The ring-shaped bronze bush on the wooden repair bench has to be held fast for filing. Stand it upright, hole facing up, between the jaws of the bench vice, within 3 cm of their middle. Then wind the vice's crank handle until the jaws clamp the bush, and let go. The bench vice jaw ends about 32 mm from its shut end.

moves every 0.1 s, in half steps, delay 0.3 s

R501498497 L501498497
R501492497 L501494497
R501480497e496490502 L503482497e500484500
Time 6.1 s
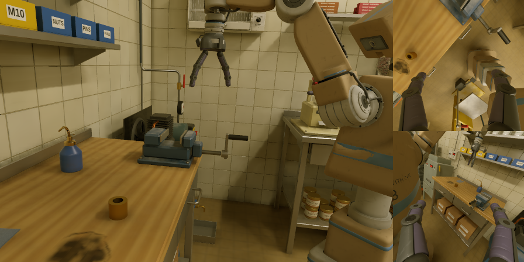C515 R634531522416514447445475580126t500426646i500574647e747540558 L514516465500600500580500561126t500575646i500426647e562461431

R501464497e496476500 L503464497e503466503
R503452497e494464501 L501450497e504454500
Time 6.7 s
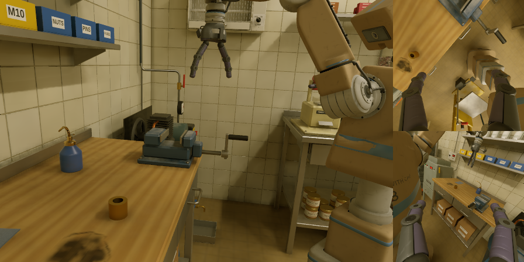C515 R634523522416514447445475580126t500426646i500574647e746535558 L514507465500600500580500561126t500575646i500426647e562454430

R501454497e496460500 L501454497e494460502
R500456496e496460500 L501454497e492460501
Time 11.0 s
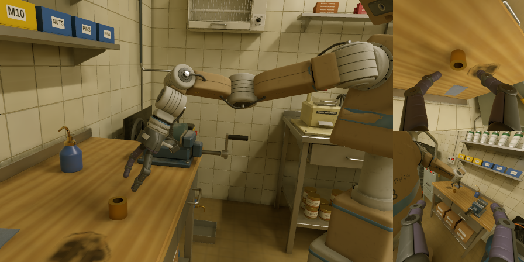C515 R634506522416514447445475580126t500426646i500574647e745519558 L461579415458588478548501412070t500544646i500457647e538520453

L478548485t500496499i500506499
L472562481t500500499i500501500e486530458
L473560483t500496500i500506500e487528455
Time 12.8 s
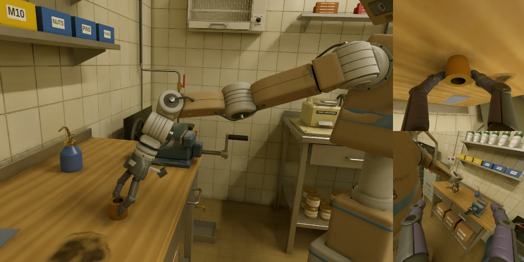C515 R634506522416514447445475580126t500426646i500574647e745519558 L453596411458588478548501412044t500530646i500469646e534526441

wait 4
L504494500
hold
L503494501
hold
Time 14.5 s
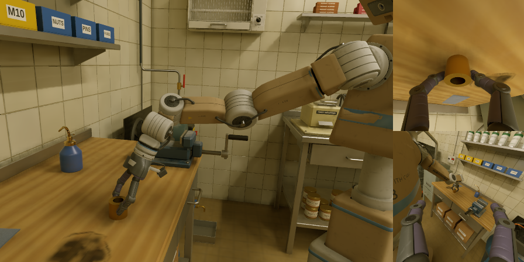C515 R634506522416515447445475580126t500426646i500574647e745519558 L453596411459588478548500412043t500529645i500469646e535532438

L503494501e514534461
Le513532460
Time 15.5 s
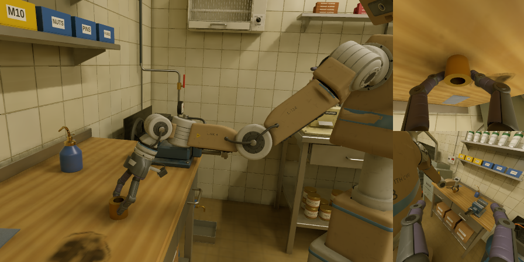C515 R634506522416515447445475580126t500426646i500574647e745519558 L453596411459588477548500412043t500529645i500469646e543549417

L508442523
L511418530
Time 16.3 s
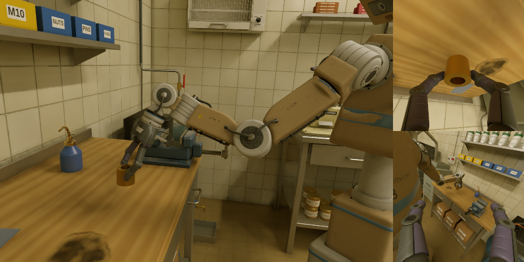C515 R634506522416514447445475580126t500426646i500574647e745518558 L456574422457588480542500409043t500529645i500469646e540546411

L525454594501524502500
L527466597502524499500
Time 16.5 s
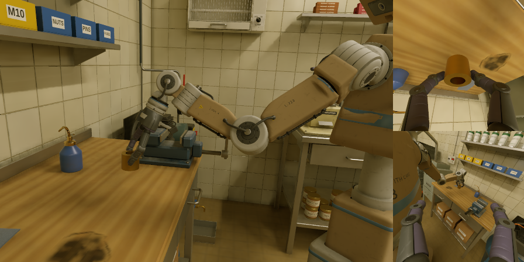C515 R634506522416515447445475580126t500426646i500574647e745519558 L458566429456588483535500406043t500529645i500469646e539544412

L526478596502526499500
L527488597502526499500
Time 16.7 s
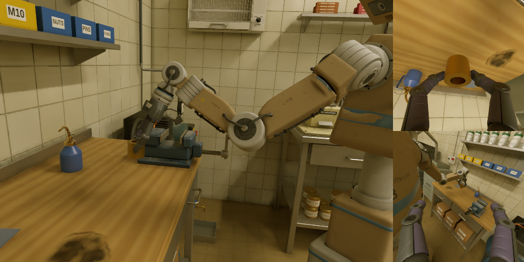C515 R634506522416515447445475580126t500426646i500574647e745518558 L460561439454588487527500404043t500529645i500469646e537543415

L527492602501526502500
L528494599501526502500
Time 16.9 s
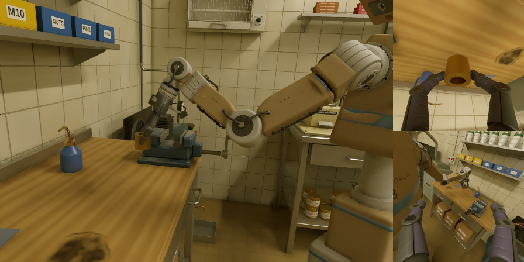C515 R634506522416515447445475580126t500426646i500574647e745518558 L463558449454588491519500402043t500529645i500469646e537542420

L528494599502526499500
L526492596502524499500
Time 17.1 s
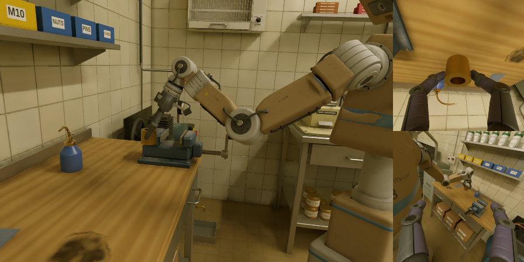C515 R634506522416515447445475580126t500426646i500574647e745518558 L466558460453588495509500400043t500529645i500469646e538541425

L527494597500524500500
L528496599501524502500
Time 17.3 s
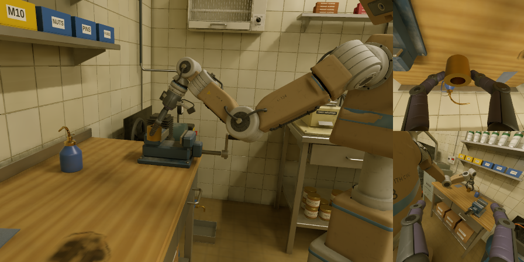C515 R634506522416514447445475580126t500426646i500574647e745518558 L468558471453588500499499400043t500529645i500469646e539541431

L527496597503522501500
L527496597502522499500
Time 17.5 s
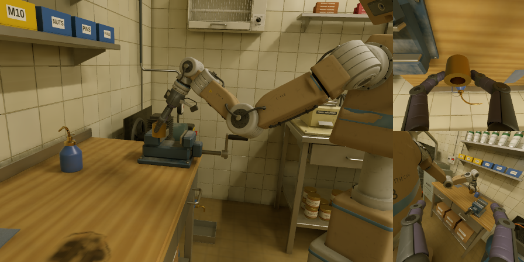C515 R634506522416514447445475580126t500426646i500574647e745518557 L471558482453588504490499400043t500529645i500469646e540540436

L526500596502518499500
L525502594503514501500
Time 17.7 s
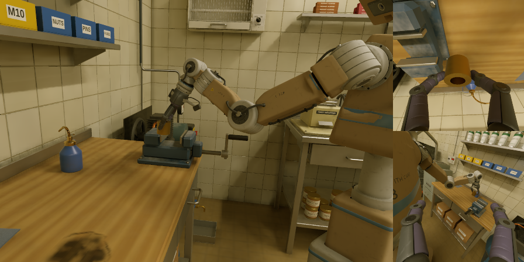C515 R634506522416514447445475580126t500426646i500574647e745518557 L474558493453588508482499402043t500529645i500469646e541538442

L522504580
L518504562
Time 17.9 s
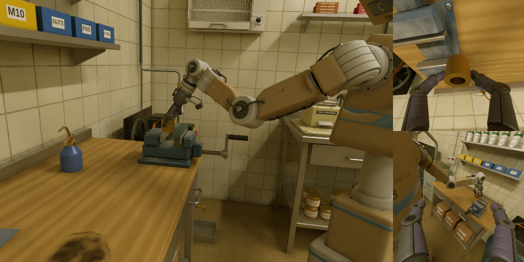C515 R634506522416514447445475580126t500426646i500574647e745518557 L476559504455588512474499403043t500529645i500469646e543535448

L512500534500500500500
L507496510
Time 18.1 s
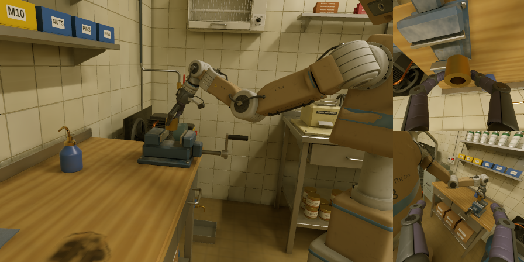C515 R634506522416514447445475580126t500426646i500574647e745518557 L479560516455588514470500405043t500529645i500469646e546530457

hold
hold
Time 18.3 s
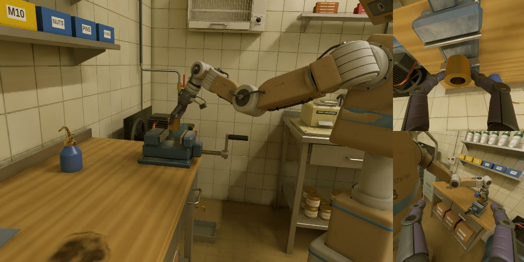C515 R634506522416514447445475580126t500426646i500574647e745518557 L480561521455588514470500405043t500529645i500469646e546528459

hold
hold
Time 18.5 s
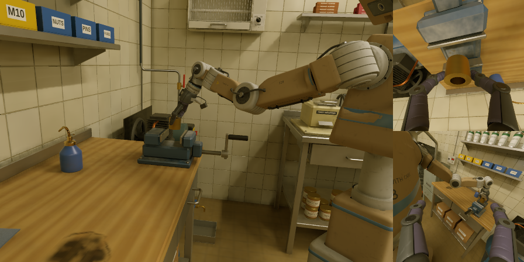C515 R634506522416514447445475580126t500426646i500574647e746518557 L481561521455588514470499405043t500529645i500469646e547526460

L502496495
hold
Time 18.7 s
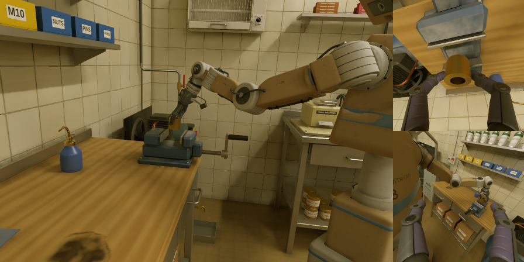C515 R634506522416514447445475580126t500426646i500574647e746518557 L480561521455588514470500405043t500529645i500469646e547526460

L502496495
hold
hold
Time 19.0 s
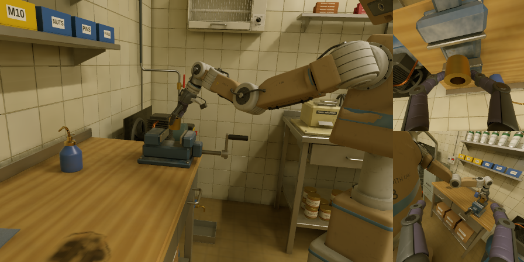C515 R634506522416514447445475580126t500426646i500574647e746518557 L480561521455588514470500405043t500529645i500469646e547527460

L498514494
L494536492
L497554493
L500556496
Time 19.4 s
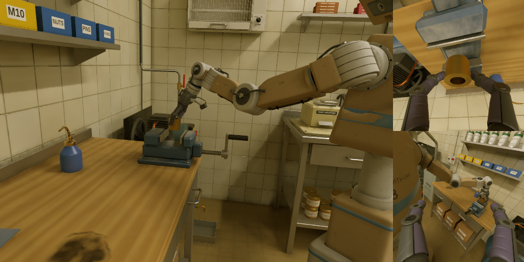C515 R634506522416514447445475580126t500426646i500574647e746518557 L480561521455588514470500405043t500529645i500469646e547527460

L503540497
L503524497
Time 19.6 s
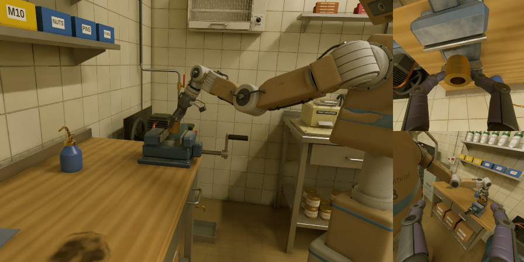C515 R634506522416514447445475580126t500426646i500574647e745518557 L479566521455588514470500405043t500529645i500469646e547528460

L503514497
L503512497t500482495i500528491
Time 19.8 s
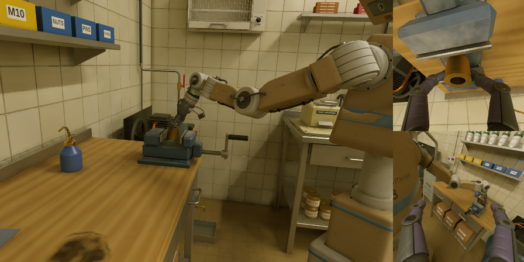C515 R634506522416514447445475580126t500426646i500574647e745518557 L479572520455588514470500405043t500529645i500469646e548530459

Lt500494499i500510498
Lt500501500i500499500
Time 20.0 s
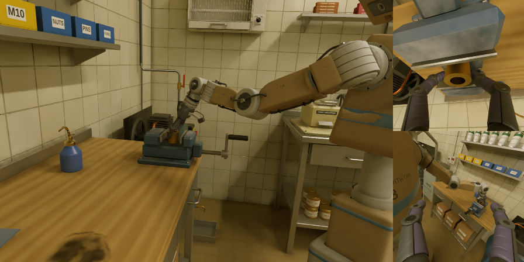C515 R634506522416514447445475580126t500426646i500574647e746518557 L479576520455588514470500405043t500529645i500469646e548530459

L503500497t500503500i500497500
Lt500504499i500495500
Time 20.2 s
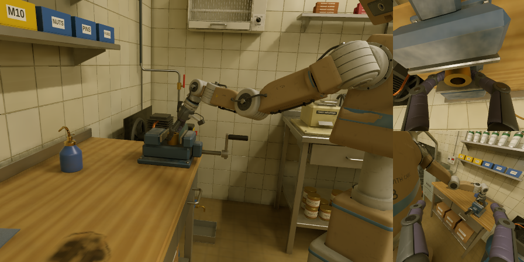C515 R634506522416514447445475580126t500426646i500574647e746518557 L479578520455588514470500405043t500529645i500469646e548531459

Lt500510500i500490500
Li500493500
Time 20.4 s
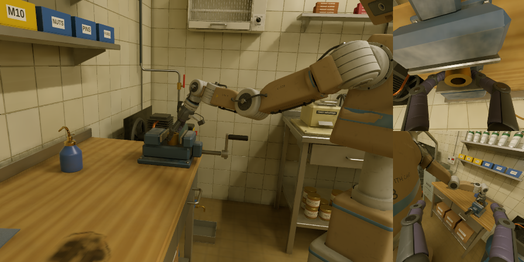C515 R634506522416514447445475580126t500426646i500574647e745518557 L479578520455588514470500405045t500531646i500469646e548531459

Lt500505500
Lt500501500i500499500
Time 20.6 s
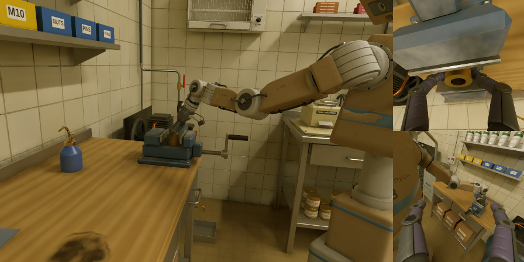C515 R634506522416514447445475580126t500426646i500574647e745518557 L479578521455588514470500405050t500533646i500467646e548531459

hold
hold
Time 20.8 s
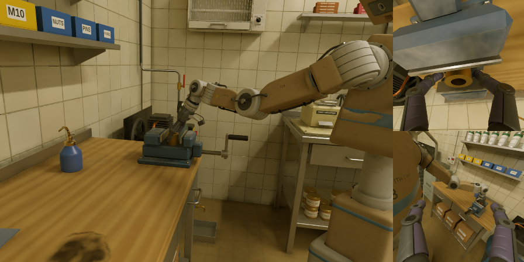C515 R634506522416514447445475580126t500426646i500574647e745518557 L479578521455588514470500405062t500540646i500461646e548531459

L504470494
L510440493502500499500t500494500i500506500
L520414491506500498500t500498500i500503500
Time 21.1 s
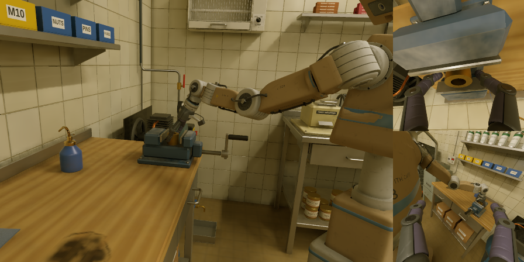C515 R634506522416514447445475580126t500426646i500574647e745518557 L479578521455588514470500405064t500541646i500460646e548531459

L530408489507496497500t500490499i500515498
L556420483511494495500t500495500i500505500
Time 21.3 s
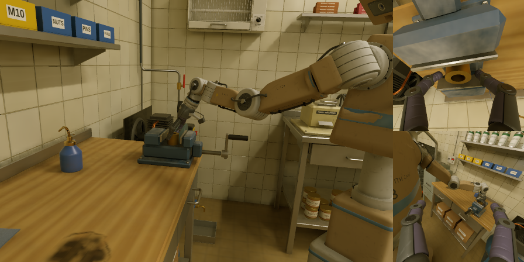C515 R634506522416514447445475580126t500426646i500574647e745518557 L480574520455588514470500405064t500540646i500460646e548531459

L580446478515494494500t500495500i500504500
L596476476517492493500t500496501i500502501
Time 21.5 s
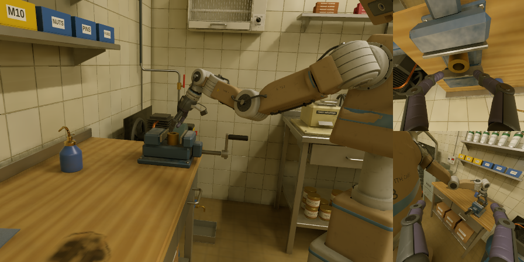C515 R634506522416514447445475580126t500426646i500574647e745518557 L482564520456588516470503405057t500537646i500463646e548531458

L603498475516492491500t500493499i500511498
L606508474516492491500t500498500i500502500
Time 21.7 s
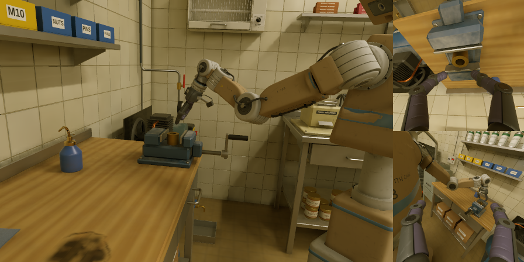C515 R634506522416514447445475580126t500426646i500574647e745518557 L489557518457588520472508404046t500532645i500470646e548534457

L604510474518492490500t500493498i500510498
L605510476518492490500t500502501i500497502e521542463
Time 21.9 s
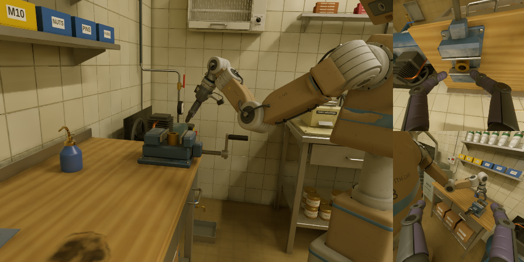C515 R634506522416514447445475580126t500426646i500574647e745518557 L500555516458588524475515404043t500530646i500471646e551540453

L605512476516492491500t500502501i500496501e519536463
L604518479514494492500e534540468
